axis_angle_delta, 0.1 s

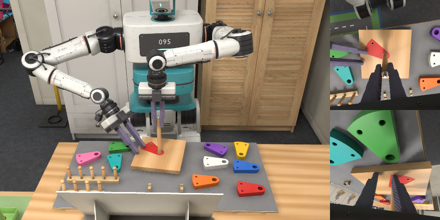R 372 -128 846, 44 55 -71, -78 63 0, 32. L 393 -46 970, 0 1 -100, 12 99 1, 15. Base. Camera 1426 -102 1681, -84 7 -53, 9 100 -1

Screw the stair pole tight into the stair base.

right position: 0.0 0.0 -0.2; rotation: -0.37 0.93 -0.08 0.1; gripper: 3.2
left position: -0.3 -0.2 -0.1; rotation: -0.01 0.05 -1.00 9.5; gripper: 0.0
base: 0.0 0.0 0.0
